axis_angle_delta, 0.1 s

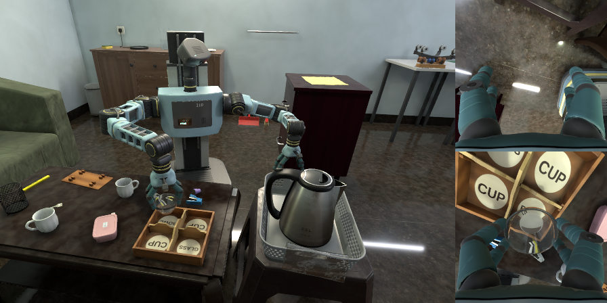R 577 -147 535, 0 0 -100, 11 -99 0, 69, tips 19 -42 131, 19 43 131, -19 44 131, -19 -43 131. L 354 445 463, 0 0 -100, 0 -100 0, 112, tips 19 66 131, 19 -66 131, -19 -66 131, -19 66 131. Base. Camera 1305 -96 1117, -86 20 -47, 22 98 2

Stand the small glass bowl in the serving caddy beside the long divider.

right position: 0.1 -0.1 -0.7; rotation: 0.00 -1.00 -0.04 0.1; gripper: 5.5; thumb: 0.0 0.8 0.0; index: 0.0 -1.5 -0.1; middle: 0.0 -1.5 -0.1; ring: 0.0 1.5 -0.1
left position: 0.0 0.0 0.0
base: 0.0 0.0 0.0
